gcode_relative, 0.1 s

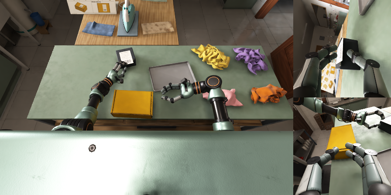R 405 -93 1007, -2 91 -41, 99 -4 -14, 16, tips 0 -17 146, 12 16 146, -12 16 147. L 647 145 930, 83 -54 -14, -20 -6 -98, 24, tips 0 21 145, 12 -20 147, -12 -20 147. Base. Head 0 66. Camera 110 1 1627, 41 0 -91, 0 -100 0

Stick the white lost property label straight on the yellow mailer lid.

T1 G91 G1 X0.4 Y-0.4 Z-0.2 A0.0 B0.0 C0.0 S15.9
T2 G91 G1 X6.3 Y1.3 Z-0.1 A0.0 B0.0 C0.0 S23.6
